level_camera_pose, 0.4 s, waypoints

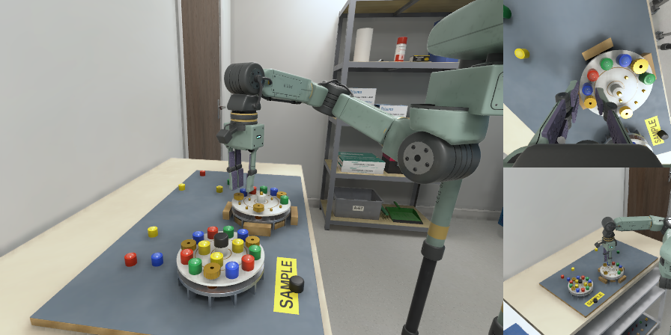R -17 224 619, 0 100 0, 82 0 -57, 28. Base. Camera 315, 1 28 96, 100 -2 0
R496556405500600500582500443028 B500500500

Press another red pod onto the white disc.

R485550392500600500588500452028
